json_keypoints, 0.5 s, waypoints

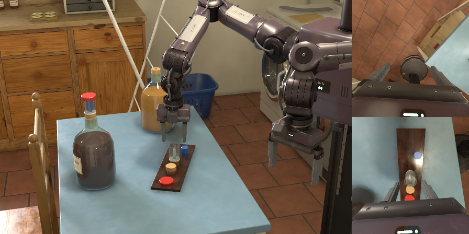R 361 -450 115, 0 0 -100, -64 77 0, 59. L 499 115 275, 0 0 -100, 0 -100 0, 110. Base. Camera 1452 694 919, -63 -66 -42, -71 70 -2
{"right": {"points": [361.0, -449.5, 235.4, 386.9, -480.1, 115.6, 335.7, -419.3, 115.3]}, "left": {"points": [498.9, 114.3, 395.3, 498.8, 49.5, 275.2, 498.8, 179.5, 275.4]}, "base": [0.0, 0.0, 0.000]}

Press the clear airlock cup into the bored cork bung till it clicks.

{"right": {"points": [360.2, -450.3, 188.4, 385.9, -480.7, 68.4, 334.7, -420.0, 68.4]}, "left": {"points": [499.2, 114.1, 395.1, 498.9, 49.3, 275.0, 498.9, 179.3, 275.2]}}
